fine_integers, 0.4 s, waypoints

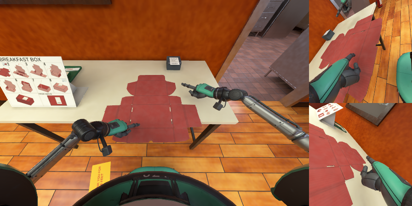R 514 -229 882, 25 23 -94, 71 62 34, 0, tips 26 84 87, 27 146 94, 6 40 64, -10 38 58, -21 38 55. L 301 164 817, -6 6 -100, -71 70 9, 0, tips 26 -84 88, 27 -143 97, 5 -40 64, -10 -38 58, -21 -38 54. Base. Head 0 48. Camera 108 0 1348, 62 0 -79, 0 -100 0
51384,-22875,88164,12221,27010,4749,0,2585,8352,8713,2668,14624,9377,561,4003,6409,-980,3761,5834,-2085,3756,5450,30128,16372,81694,11942,-28640,-1261,0,2645,-8370,8761,2669,-14316,9685,526,-4033,6371,-989,-3785,5832,-2104,-3777,5432,0,0,0,10,8361

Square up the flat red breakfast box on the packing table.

51825,-22838,88550,11782,26997,5171,0,2662,8422,8673,2668,14524,9477,564,3996,6410,-974,3757,5826,-2022,3704,5499,25908,13284,80504,8723,-29747,-1426,0,2704,-8355,8781,2692,-14296,9711,528,-3947,6452,-1030,-3789,5896,-2039,-3764,5437,-16,-3,-6,16,8363
